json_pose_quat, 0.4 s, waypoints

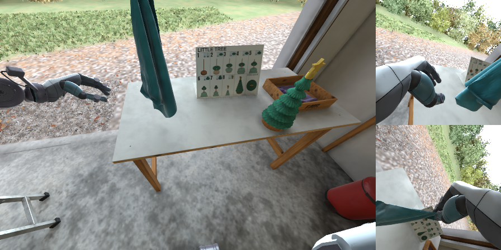R 711 22 561, 10 -56 -82, 98 18 0, 0, tips 19 51 154, 31 61 154, 5 64 154. L 717 249 228, 0 -81 -58, -100 1 -1, 34, tips 21 -31 153, 30 -86 154, 6 -85 154. Base. Head -10 50. Camera 219 -14 563, 63 -11 -77, -18 -98 0
{"right": {"position": [0.711, 0.022, 0.561], "rotation": [0.229, 0.611, 0.734, -0.190], "gripper": 0.000, "thumb": [0.019, 0.051, 0.154], "index": [0.031, 0.061, 0.154], "middle": [0.005, 0.064, 0.154]}, "left": {"position": [0.717, 0.249, 0.228], "rotation": [0.321, 0.624, -0.634, 0.325], "gripper": 0.034, "thumb": [0.021, -0.031, 0.153], "index": [0.030, -0.086, 0.154], "middle": [0.006, -0.085, 0.154]}, "base": [0.000, 0.000, 0.000], "head": [-0.181, 0.881]}

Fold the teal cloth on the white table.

{"right": {"position": [0.713, 0.021, 0.561], "rotation": [0.234, 0.588, 0.752, -0.183], "thumb": [0.026, 0.088, 0.136], "index": [0.028, 0.038, 0.143], "middle": [0.007, 0.052, 0.148]}, "left": {"position": [0.714, 0.239, 0.231], "rotation": [0.326, 0.615, -0.643, 0.320], "gripper": 0.024, "thumb": [0.022, -0.039, 0.151], "index": [0.030, -0.081, 0.153], "middle": [0.006, -0.082, 0.154]}, "head": [-0.180, 0.881]}
